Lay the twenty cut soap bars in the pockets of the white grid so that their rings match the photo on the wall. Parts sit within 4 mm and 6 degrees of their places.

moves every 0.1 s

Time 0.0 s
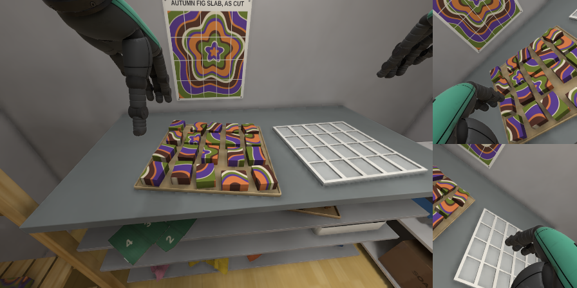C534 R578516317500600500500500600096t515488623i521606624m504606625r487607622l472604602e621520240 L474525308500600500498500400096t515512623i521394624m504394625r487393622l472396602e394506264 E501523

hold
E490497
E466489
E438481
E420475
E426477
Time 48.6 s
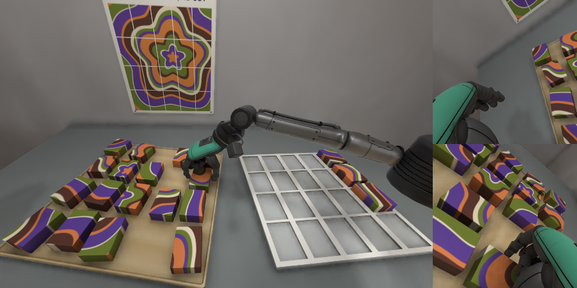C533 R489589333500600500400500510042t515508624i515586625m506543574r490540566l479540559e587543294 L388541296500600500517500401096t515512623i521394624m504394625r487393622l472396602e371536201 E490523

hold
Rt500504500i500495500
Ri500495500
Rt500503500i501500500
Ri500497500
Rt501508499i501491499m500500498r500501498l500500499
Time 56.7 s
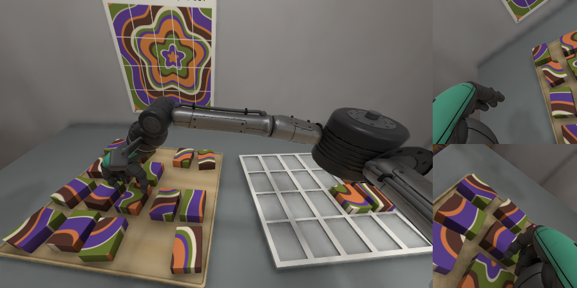C534 R446581314500600500401500514038t515510624i515583625m506543574r490540566l478539559e554536302 L388541296500600500517500401096t515512623i521394624m504394625r487393622l472396602e371536201 E490523

hold
hold
R502506500500499500500t500496500i500504500
R502512500
R502516500500499500500
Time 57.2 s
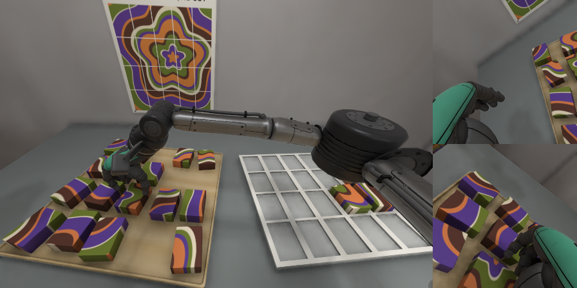C533 R446584315500600500401500513042t515508624i515586625m506543574r490540566l478539559e554537302 L388541296500600500517500401096t515512623i521394624m504394625r487393622l472396602e371536201 E490523

R501514500
R500511500
R500507500
R500504500
hold
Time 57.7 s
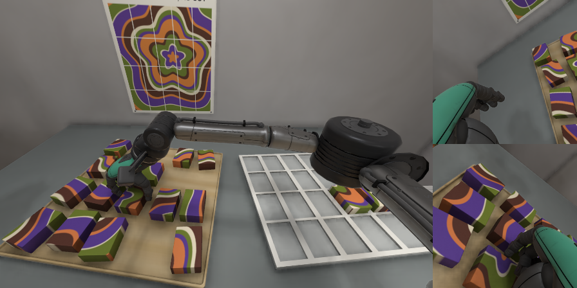C533 R446589315500600500401500513043t515506624i515587625m506543574r490540566l478539559e555540302 L388541296500600500517500401096t515512623i521394624m504394625r487393622l472396602e371536201 E490523

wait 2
Rt500506500i500495500
hold
Rt500506500i500495500
Rt500504500i500495500
Rt500504500i500495500
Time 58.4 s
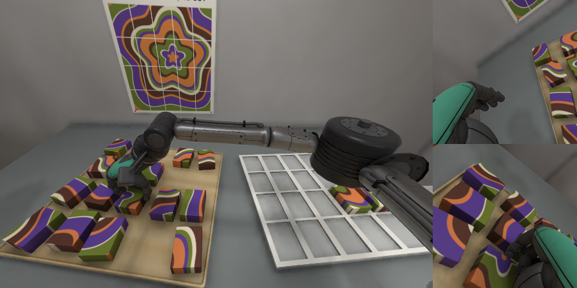C533 R446589315500600500401500513035t515512624i515581625m506543574r490540566l478539559e555540302 L388541296500600500517500401096t515512623i521394624m504394625r487393622l472396602e371536201 E490523

Rt500501500i500498500
Rt501507500i501493500m500500499r500500499l501500499
Rt501513499i501488499m500500497r500500497l501500497
R500496499t501514498i501486498
R500489500t501516498i501485498m500500497r500500497
R501478500m500500497r500500497l501501498
R504468501m500500497l501501498e504484499
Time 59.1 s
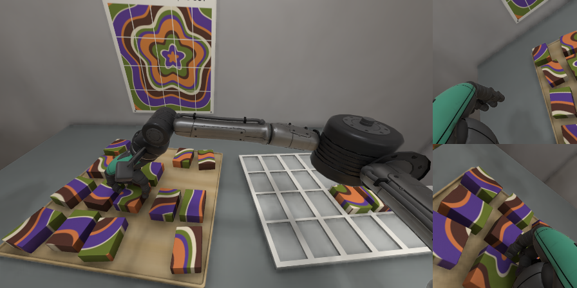C534 R447585315500600500401500513033t515514624i515579625m506543570r490540562l479540556e555538302 L388541296500600500517500401096t515512623i521394624m504394625r487393622l472396602e371536201 E490523

R516465502500499500500m500500497r500500497l500500498e515483498
R534469505500498500500m500500497r500501497l500500498e530489497
R552478509500498500500e546497494
R564488512500497500500t500515498m500500497r500501498l500501498e556502489
R570494512500497500500e560504483
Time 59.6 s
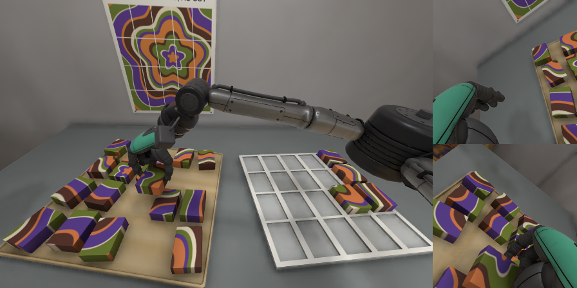C533 R465572318500600501400500510033t515514624i515579625m506543565r490541558l479540553e572534300 L388542296500600500517500401096t515512623i521394624m504394625r487393622l472396602e371536201 E490523

R572498511499497500500
R573500511499497499500m500501499r500501499l500501499
R573501512499496499500
R573501512499496499500e546505468
R573500512499496499500t501515498m500501499r500501499e541502467
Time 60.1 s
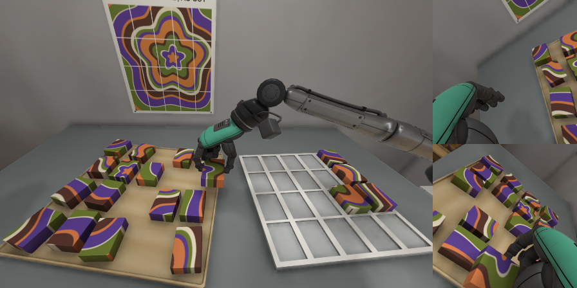C533 R501572324499600500400499504033t515514624i515579625m506544563r490542557l478542551e599538286 L388542297500600500517500401096t515512623i521394624m504394625r487393622l472396602e371536201 E490523

R573500512500497499500e535502467
R572500512500497499500e530503468
R572500512500497499500e526501468
R573500512499497499500
R573500512499497500500
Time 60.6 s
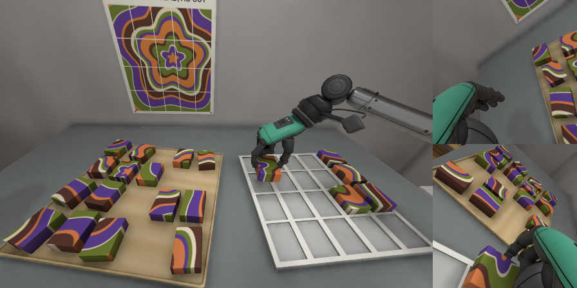C533 R538572331500600501400500499033t515514624i515579625m506545563r490543556l478542551e614539270 L388542297500600501517500401096t515512623i521394624m504394625r487393622l472396602e371536201 E490523

R573501512499496500500
R573501512500496499500
R573501512500497499500
R568503511499497499500
R560507510499497499500
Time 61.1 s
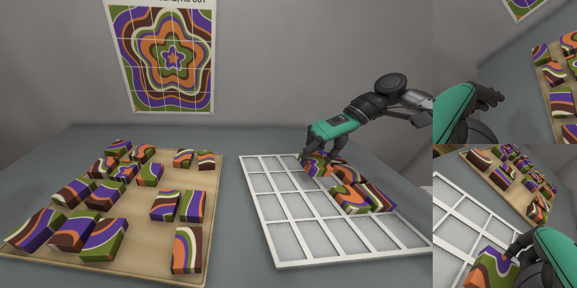C533 R573573337499600500400499493033t515514624i515579625m506545563r490543556l478542551e618540263 L388542297500600500517500402096t515512623i521394624m504394625r487393622l472396602e371536201 E490523

R547511508
R534514506500499499500
R520512503500499499500
R509506501
hold
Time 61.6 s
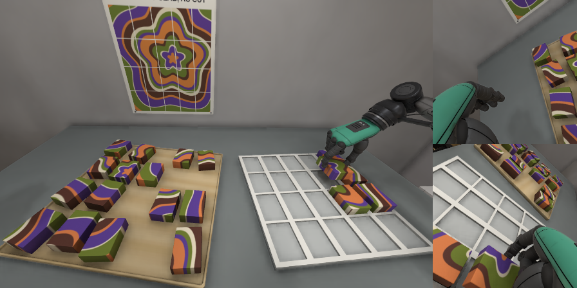C533 R589578339499600500400499491033t515514624i515579625m506545563r490543556l478542551e618541264 L388542297500600500517500402096t515512623i521394624m504394625r487393622l472396602e371536201 E490523

hold
hold
R499506500500499500500
R498512500e500500501
R499517500500499500500e501498498
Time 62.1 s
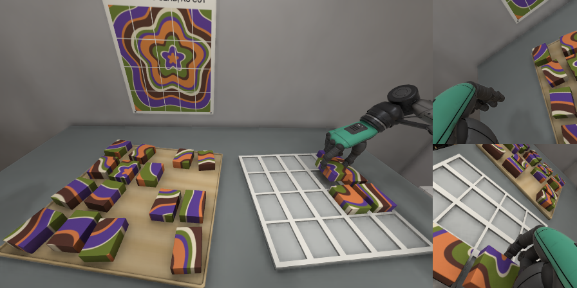C533 R588580340500600500400500490033t515514624i515579625m506545563r490543556l478542551e618541264 L388542297500600500517500402096t515512623i521394624m504394625r487393622l472396602e371536201 E490523

R500516499e501501499
R500515499e501503499
R500512499
R500509500
R500505500
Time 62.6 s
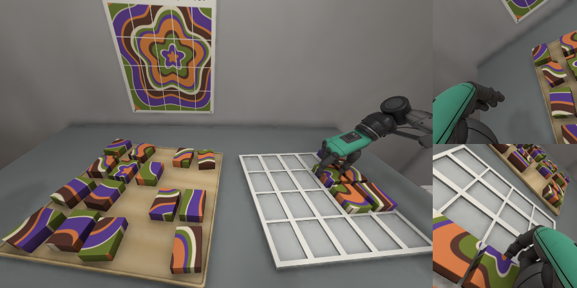C534 R589587339500600500401500490033t515514624i515579625m506545563r490543556l478542551e618541263 L388541296500600500517500401096t515512623i521394624m504394625r487393622l472396602e371536201 E490523

R500503500
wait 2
Rt501507499i501493499
Rt500499500i500499500
Ri500501500
Rt500499500i500502500
Rt500498500i500502500
Ri500502500
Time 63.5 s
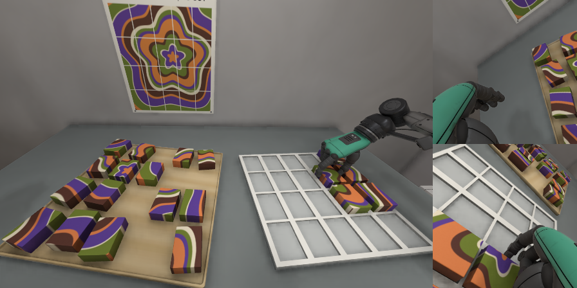C534 R589588339500600500401500490037t515512624i515582625m506545563r490543556l478542551e618541263 L388541296500600500517500401096t515512623i521394624m504394625r487393622l472396602e371536201 E490523

Rt500498500
Rt500498500
R500496500t500499500
R500488500
R496480500m500500501r500500501l500500501
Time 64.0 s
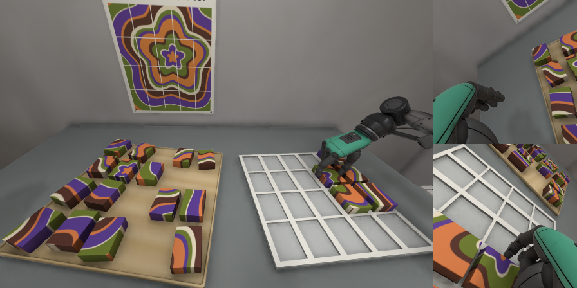C534 R589586339500600500401500490039t515510624i515583625m506545563r490543556l478542551e618541263 L388541296500600500517500401096t515512623i521394624m504394625r487393622l472396602e371536201 E490523

R488474500m500499505r500500503l501498503
R474476500500501500500m500499506r500499503l500499503
R458481500500502500500m500500506r500498506l501498505
R444489500500502500500m500500506r500499504l500500503
R435495501500502500500m500500505r500500504l500500503
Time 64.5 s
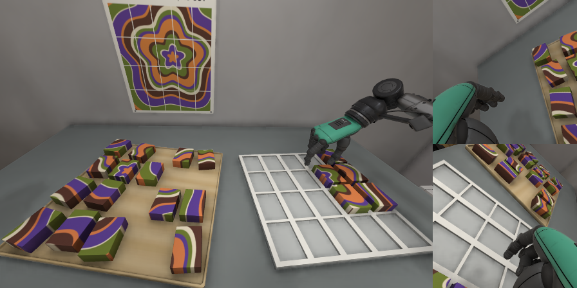C533 R573576339500600500400500492039t515510624i515583625m506544570r490541562l479540556e617540266 L388541296500600500517500401096t515512623i521394624m504394625r487393622l472396602e371536201 E490523

R431498501500503501500m500499504r500500502l500500502e489499518
R429499501500503501500r500500502e486498521
R429499501500503501500m500500501r500500502e483499523
R428501500500503500500r500500502l501500501e480501525
R428500501501503500500r500499501e475500528
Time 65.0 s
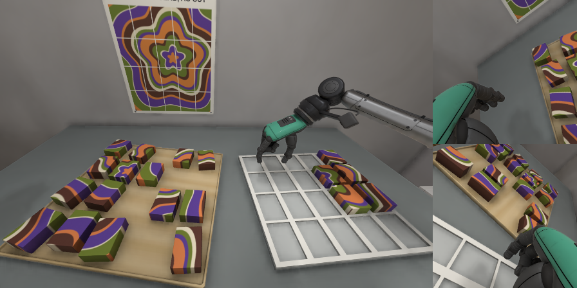C533 R537576340500600499400500497039t515510624i515583625m506544574r490541565l478540559e609540277 L388542297500600500517500402096t515512623i521394624m504394625r487393622l472396602e371536201 E490523

R429500501501503501500r500499501e471500530
R429499501500503501500l500499501e467499530
R429500501500503501500e462498530
R428499501501503500500e458496528
R429500501501503500500e454496526
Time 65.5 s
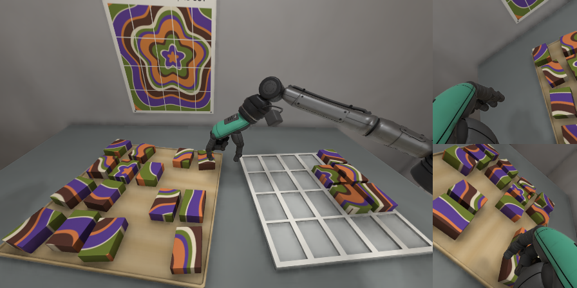C533 R501576340500600499400500501039t515510624i515583625m506544574r490540566l479539560e591539292 L388541297500600500517500401096t515512623i521394624m504394625r487393622l472396602e371536201 E490523

R429500501501503500500e450496524
R429500501501503501500e448495520
R429500501501503501500e443495517
R429499502501503501500e439495512
R429501502501503500500e435496507
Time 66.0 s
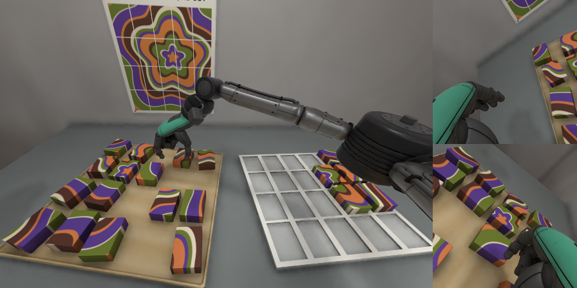C533 R465576340500600499400500506039t515510624i515583625m506544574r490540566l479539560e563537302 L388542296500600500517500402096t515512623i521394624m504394625r487393622l472396602e371536201 E490523

R429501501501503500500e432496501
R434504501501503500500e434498495
R442506502501503501500e439500490
R455510502501503501500
R469513501
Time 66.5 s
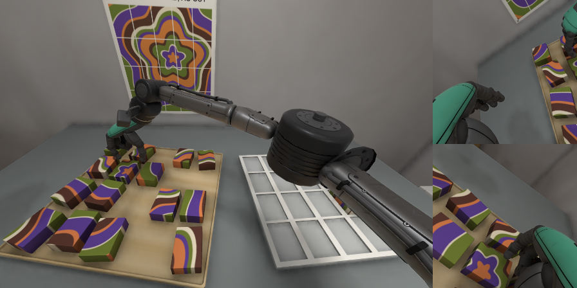C533 R434578340500600499401500511039t515510624i515583625m506544574r490540566l479539560e531536299 L388542297500600500517500402096t515512623i521394624m504394625r487393622l472396602e372536201 E490523

R482512502501501500500
hold
R499501501
hold
hold
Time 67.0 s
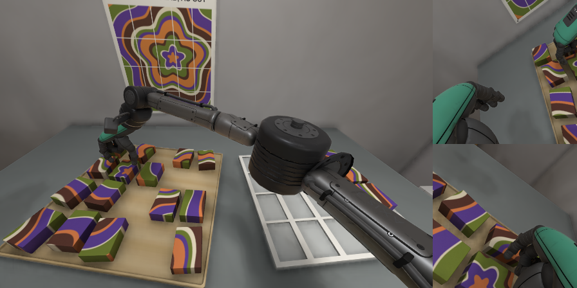C533 R429582340500600500401500512039t515510624i515583625m506544574r490540566l479539560e525538297 L388542297500600500517500401096t515512623i521394624m504394625r487393622l472396602e371536201 E490523

R500506499t500498500i500503500
R500512498500499500500
R501515498t500498500
R501514499
R501511499
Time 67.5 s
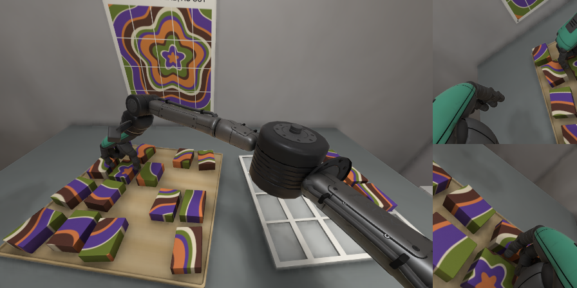C533 R429587339500600500401500511042t515508624i515586625m506544574r490540566l479539560e526541297 L388542297500600500517500402096t515512623i521394624m504394625r487393622l472396602e371536201 E490523

R500508499
R500504500
hold
hold
hold
Rt500506500i500495500
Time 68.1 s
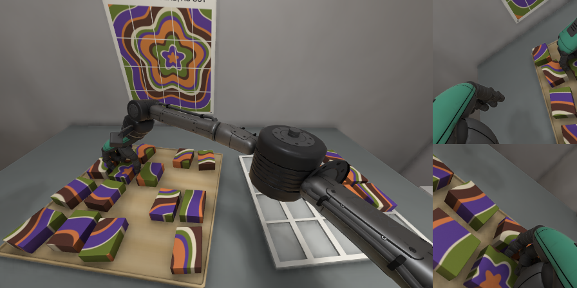C533 R429589339500600500401500511042t515508624i515586625m506544574r490540566l479539560e526542297 L388542297500600500517500402096t515512623i521394624m504394625r487393622l472396602e371536201 E490523

hold
Ri500495500
Rt500504500i500495500
Rt500501500i500498500
Rt501506500i501493500m500500498r500500498l500501498
Rt501512499i501488499m500500497r500500497l501500497
Rt501514498i501486498m500500497l501500497
